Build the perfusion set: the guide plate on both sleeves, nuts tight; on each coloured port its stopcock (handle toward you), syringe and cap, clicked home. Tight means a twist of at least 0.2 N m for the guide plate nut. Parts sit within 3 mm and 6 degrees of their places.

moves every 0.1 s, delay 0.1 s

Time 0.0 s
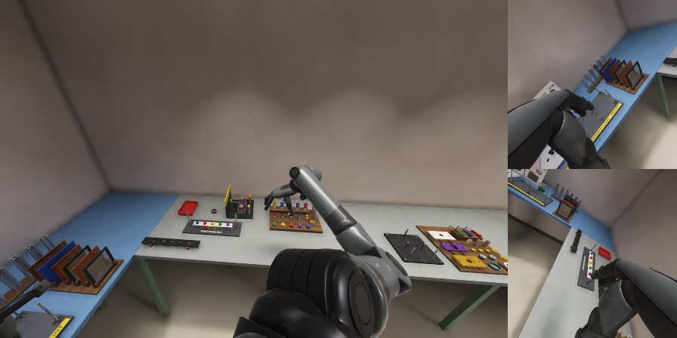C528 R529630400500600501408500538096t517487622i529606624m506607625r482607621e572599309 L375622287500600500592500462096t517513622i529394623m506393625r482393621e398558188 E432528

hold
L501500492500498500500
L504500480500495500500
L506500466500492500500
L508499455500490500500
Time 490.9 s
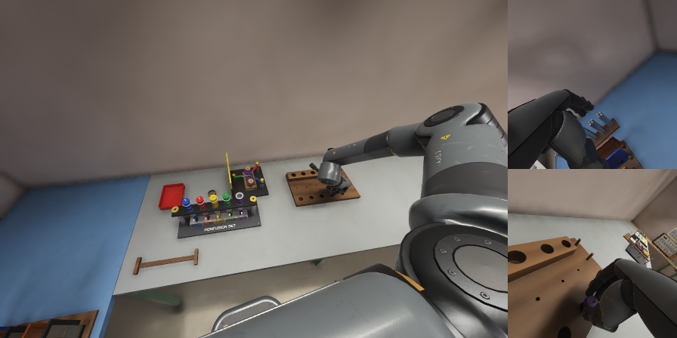C548 R591662369503600502590496543016t516533623i525564624m506567624r487540560e593544312 L334590256499600500600500506096t517513622i529394623m506393625r482393621e401503188 E483548

R477448506500490500500r500501497e511468486
R467450508499486500500e508472487
R457455510499482500500 L500500500
R450462510499479501500r500501499
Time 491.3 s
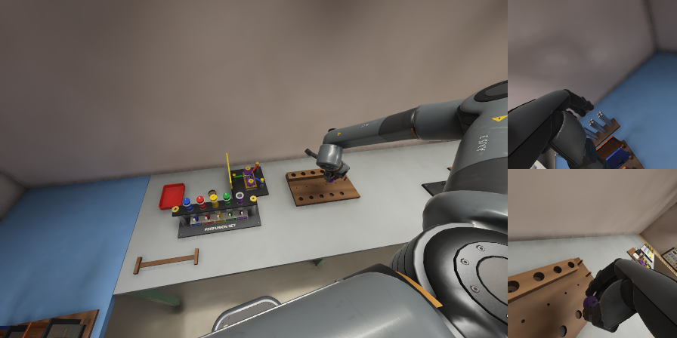C548 R578640373503600502580496560016t516533623i525564624m506567624r487541557e598532308 L334590256500600500600500506096t517513622i529394623m506393625r482393621e401503189 E483548

R445472507499475501500 L500500501
R442482504500473500500
R439490500500472501500
R438495496500472501500
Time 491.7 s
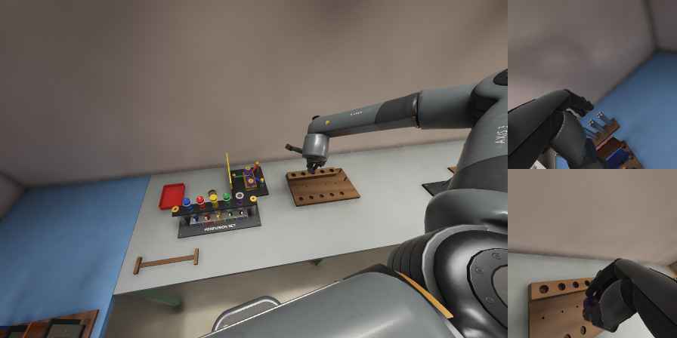C548 R553631374502600503551496586016t516533623i525564624m506567624r486542557e594528309 L334590256500600500600500506096t517513622i529394623m506393625r482393621e401503189 E483548

R440498492500472501500e483496512
R442497488500472501500e483494511
R443495484500472501500
R444494480499471501500
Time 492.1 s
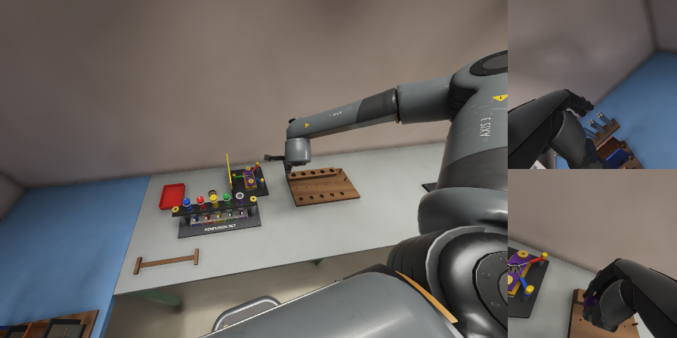C548 R527630369501600504511496599016t516533623i525564624m506567624r486542557e587527314 L334591256500600500600500506096t517513622i529394623m506393625r482393621e401503189 E483548

R445494475499471501500
R446494472500472501500
R448495467500472501500e482494508
R450495464499473501500e479493508
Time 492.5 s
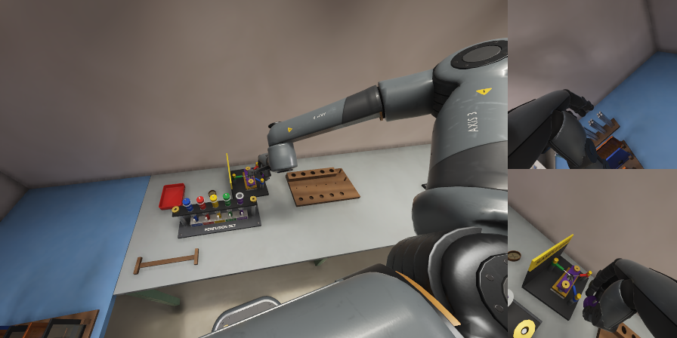C548 R504627357499600504469496595016t516533623i525564624m506567624r486542557e580525317 L334591256500600500600500506096t517513622i529394623m506393625r482393621e401503189 E483548

R456496464499475501500e481495507
R463497467500479501500e484498506
R472498474500484501500e486499505
R482500482499489501500e489499503
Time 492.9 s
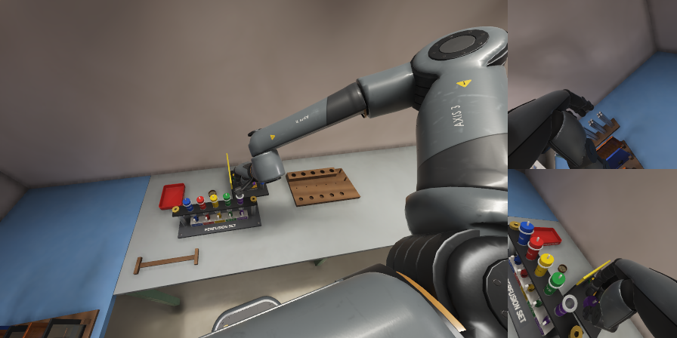C548 R487626343498600503440496580016t516533623i525564624m506567624r486542557e573523320 L335591256500600500600500506096t517513622i529394623m506393625r482393621e401503189 E483548

R491500490499494501500
hold
hold
R500500500
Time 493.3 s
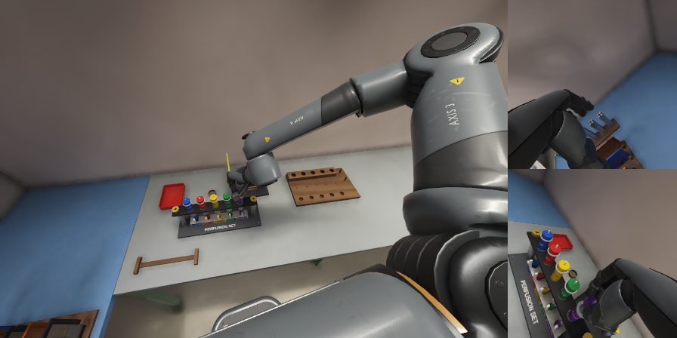C548 R485625340497600503436496577016t516533623i525564624m506567624r486542557e571523320 L334590256500600500600500506096t517513622i529394623m506393625r482393621e401503189 E483548

R500501500
R501505500498500498500
R501508500496500497500
R501509500497500497500
R501509500
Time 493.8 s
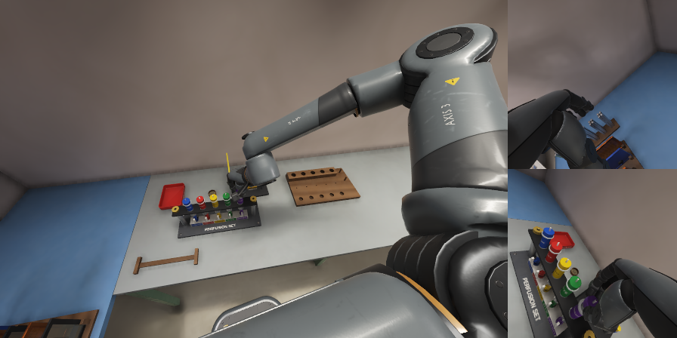C548 R485628340500600499436501577016t516533623i525564624m506567624r486542557e569523321 L334590256500600500600500506096t517513622i529394623m506393625r482393621e401503189 E483548

hold
R500502500
hold
hold
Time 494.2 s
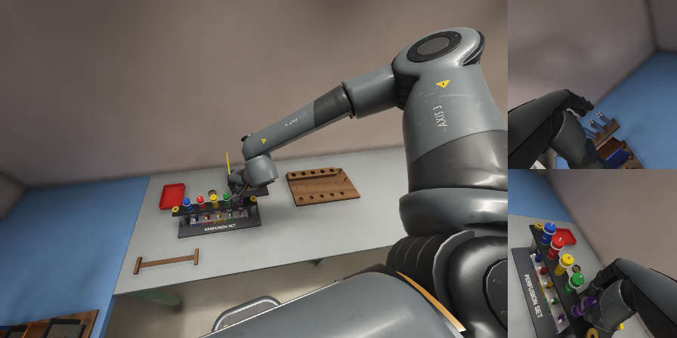C548 R485630340501600499436502577016t516533623i525564624m506567624r486542557e568524322 L334590256500600500600500506096t517513622i529394623m506393625r482393621e401503189 E483548

R500504500
R500507500
R501510500
R502513500499500500500
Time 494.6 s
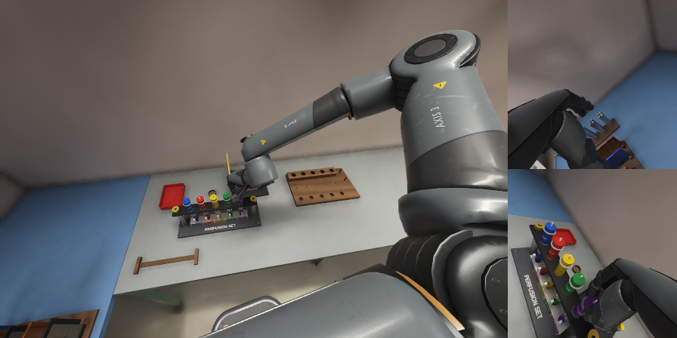C548 R485630340500600499436501577016t516533623i525564624m506567624r486542557e568525322 L334590257500600501600500506096t517513622i529394623m506393625r482393621e401503189 E483548

R502516500
R503518500
R504518500
hold
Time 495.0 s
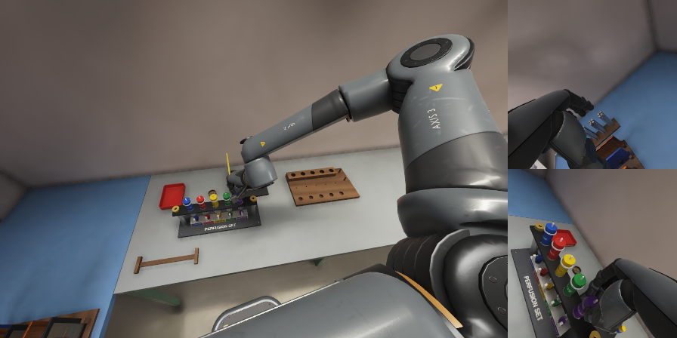C547 R484631341499600500436499577015t516533623i525564624m506567623r486542557e568526324 L334590257500600501600500506096t517513622i529394623m506393625r482393621e401503190 E483548

R504512500
R504506500
R503501500
R502496499
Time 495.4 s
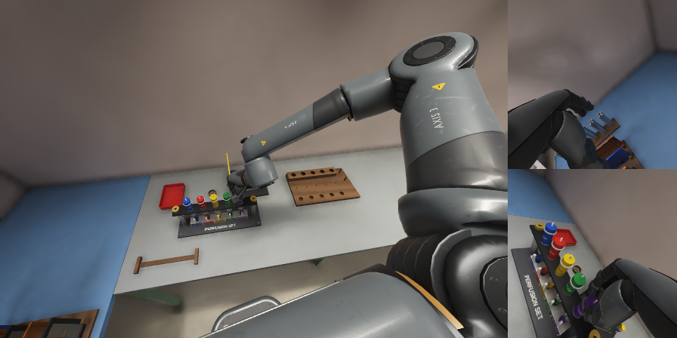C548 R485631340500600499436501577016t515533623i525564624m506567623r486542557e568525323 L334590257500600500600500506096t517513622i529394623m506393625r482393621e401503189 E483548

R501496499
hold
hold
hold
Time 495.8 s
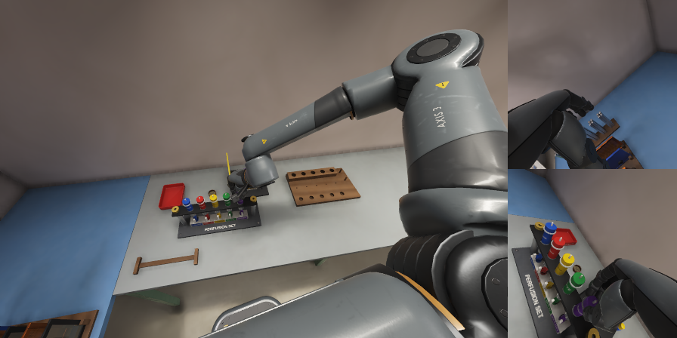C548 R485630339501600498436502577016t515533623i525564624m506567624r486542557e569525322 L334590256500600500600500506096t517513622i529394623m506393625r482393621e401503189 E483548

R500499500500503500500
R500500500500506500500
R500500499500508499500
R500500499500508499500
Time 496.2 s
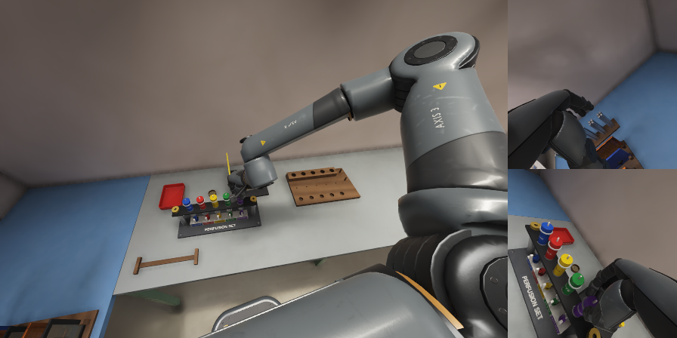C548 R485630340500600498442502581016t515533623i525564624m506567624r486542557e568526322 L334590256500600500600500506096t517513622i529394623m506393625r482393621e401503189 E483548

R500500499500507500500
R500500500500507500500
hold
hold
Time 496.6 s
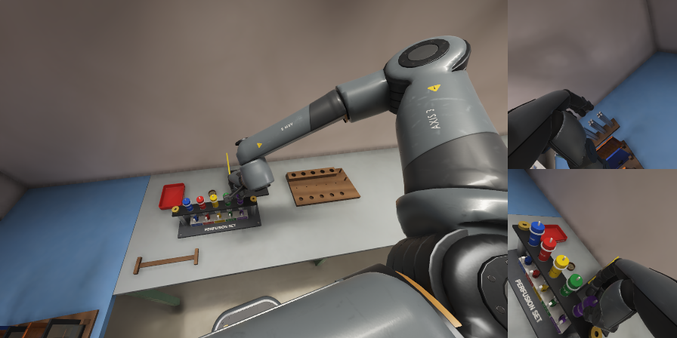C548 R485630340500600498450501586016t515533623i525564624m506567624r486542557e567526323 L334590256500600500600500506096t517513622i529394623m506393625r482393621e401503189 E483548

Rt504524491i499489497m500489496
Rt501508498i500496499m500496499
Rt500499500i500501500m500501500
Rt500499500i500501500
Rt500499500i500502500m500502500
Rt500499500i500502500m500502500
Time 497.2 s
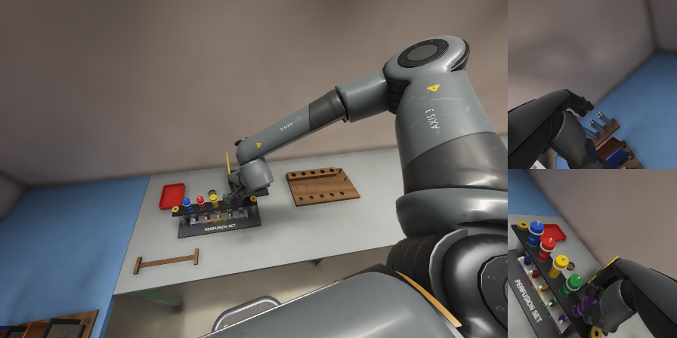C548 R485630340500600498450502586021t515530623i525566624m506569624r486542557e567526323 L334590256500600500600500506096t517513622i529394623m506393625r482393621e401503189 E483548

R500493500t500493499i501506500m500506500r500499502
R500485500t501488499i501510500m500510500r500499505
R500479500t501490500i501507500m500507500r500498506
R500477500t501494501m500502501r500499506
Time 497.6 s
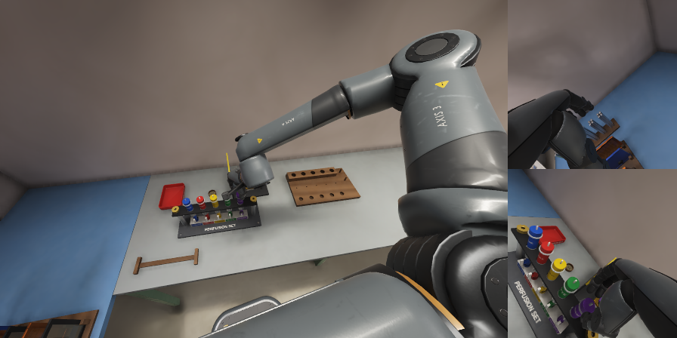C548 R485625340500600498450502586039t516520623i526575624m506578624r487541561e569523321 L334590256500600500600500506096t517513622i529394623m506393625r482393621e401503189 E483548

R500479500m500498501r500499505
R500484500m500497500e503489495
R500492500r500500502
Rm500499500
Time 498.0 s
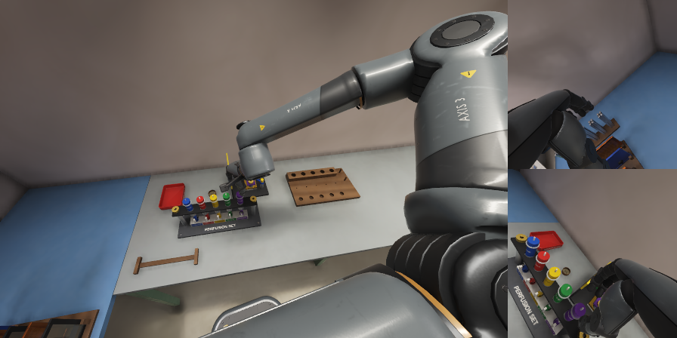C548 R485618339500600498450501586041t516518624i526575624m506576624r487540566e570519319 L334591256500600500600500506096t517513622i529394623m506393625r482393621e401503189 E483548

hold
hold
R501489499
R503479496
R509477486
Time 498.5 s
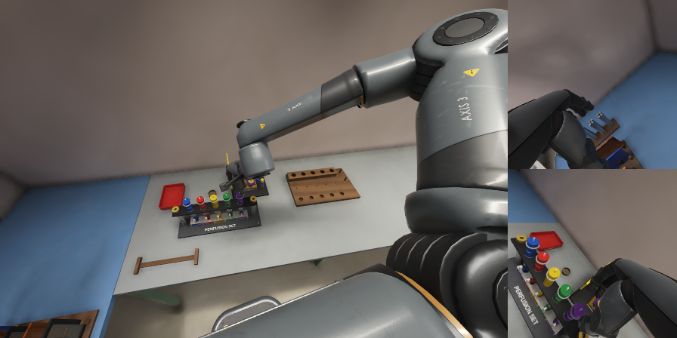C548 R485615339500600498450501586040t516518624i526575624m506575625r487540567e573517317 L334591256500600500600500506096t517513622i529394623m506393625r482393621e401503189 E483548

R517480474
R523483466
R525486463
R523489465
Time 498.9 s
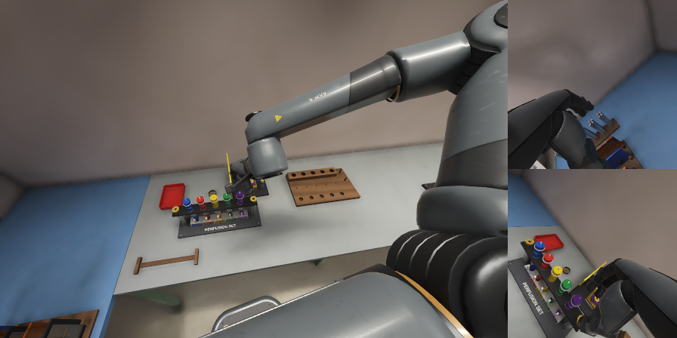C548 R491608330500600499450501586040t516518624i526575624m506575625r487540567e581514312 L334591256500600500600500506096t517513622i529394623m506393625r482393621e401503189 E483548

R520491469e521495482
R513494480e513495487
R506497490e506497493
R501499494499500500500e499494497
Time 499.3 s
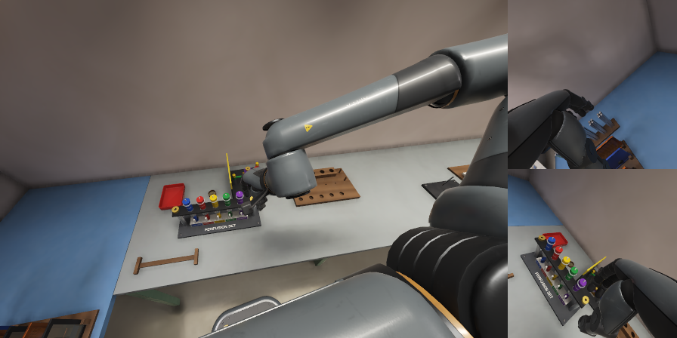C548 R500604317500600499450501586040t516518624i526575624m506575625r487540567e590512305 L334591257500600500600500506096t517513622i529394623m506393625r482393621e401503189 E483548

R494501490498498501500e478472496
R496501489e456445487
R506497499501501499500e450434470
R510495505502503499500e467455472
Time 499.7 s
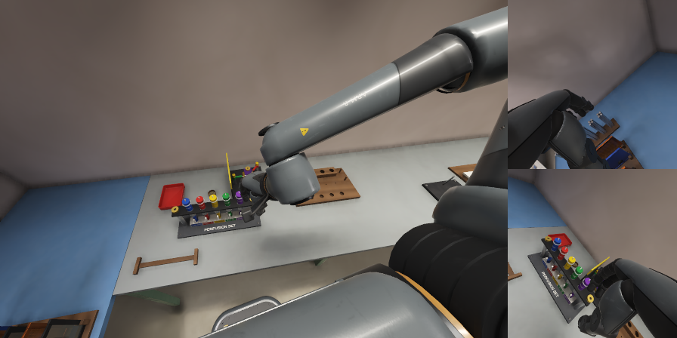C548 R499604313499600497448502585040t516518624i526575624m506575625r487540567e576493298 L334590256499600500600501506096t517513622i529394623m506393625r482393621e401503189 E483548

R506496504
hold
hold
hold
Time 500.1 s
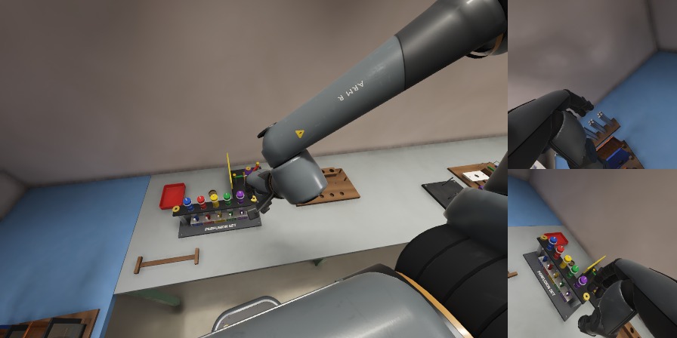C548 R502603314500600498450501586040t516518624i526575624m506575625r487540567e573489295 L334591256500600500600500506096t517513622i529394623m506393625r482393621e401503189 E483548

R499500500500500499500
hold
hold
R501500500
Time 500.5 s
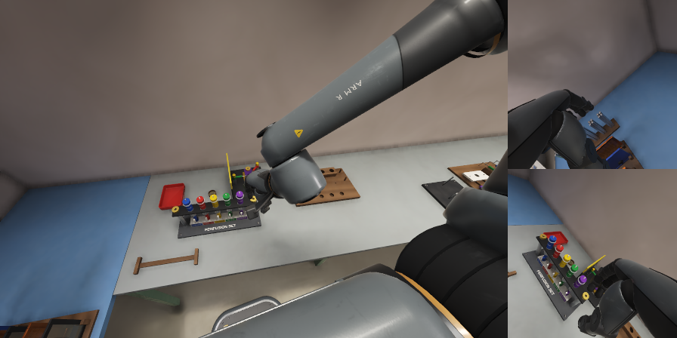C548 R502603315501600498450502586040t516518624i526575624m506575625r487540567e573489295 L335591257500600500600500506096t517513622i529394623m506393625r482393621e401503189 E483548

hold
hold
hold
hold
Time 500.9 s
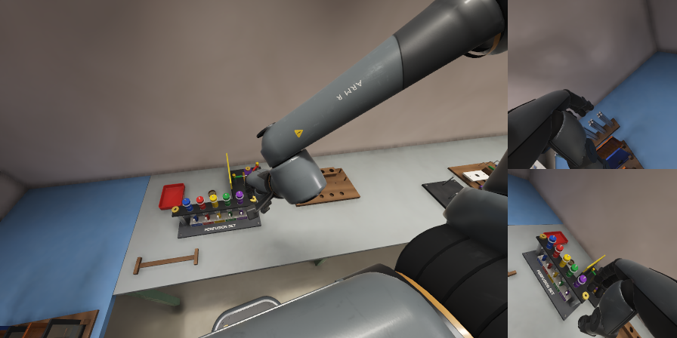C548 R502603314501600498450502586040t516518624i526575624m506575625r487540567e573489294 L334591256500600500600500506096t517513622i529394623m506393625r482393621e401503189 E483548

hold
hold
hold
hold
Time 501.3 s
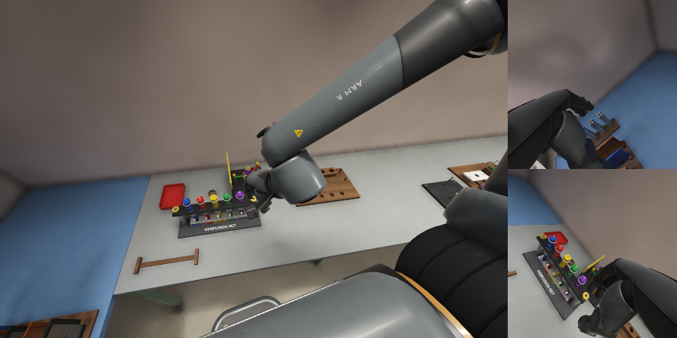C548 R502603315501600498450502586040t516518624i526575624m506575625r487540567e573489295 L334591256500600500600500506096t517513622i529394623m506393625r482393621e401503189 E483548

hold
hold
hold
hold
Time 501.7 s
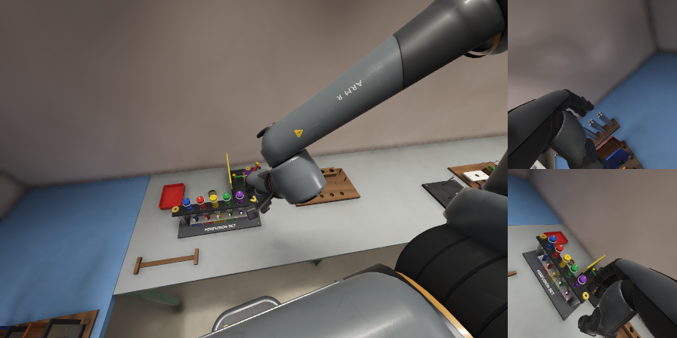C548 R502603314501600498450502586040t516518624i526575624m506575625r487540567e573489295 L334591256500600500600500506096t517513622i529394623m506393625r482393621e401503189 E483548

done
